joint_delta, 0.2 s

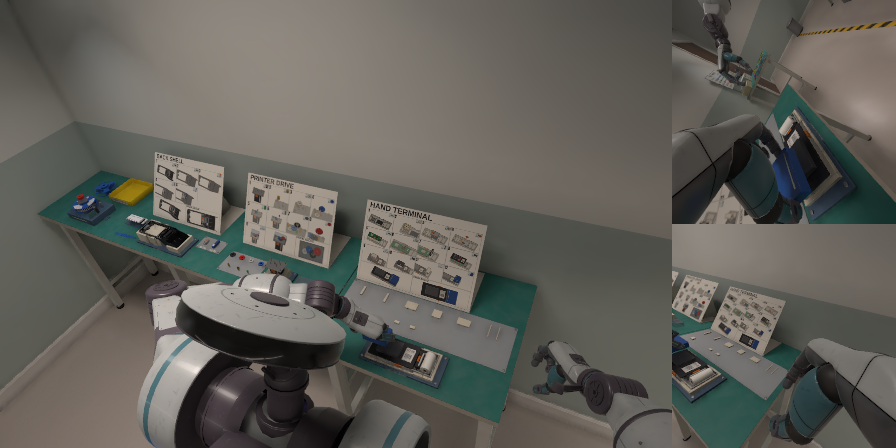R joints 40 98 -39 123 104 -19 5, 554 -377 175, 2 40 -92, 96 26 14, 29, tips 22 24 153, 22 92 155, 8 55 93. L joints 73 57 -70 131 51 -48 -24, 562 78 95, 48 1 -88, -3 100 0, 49, tips 22 -12 153, 22 -106 155, 9 -56 79. Torso joints 475. Base. Camera -170 -356 1259, 63 44 -64, 47 -87 -13

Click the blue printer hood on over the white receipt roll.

R500500500500502500498501t500500500i500500500m500500500 L557481460452693535269485t502475498i502526498m500501501 B500500500
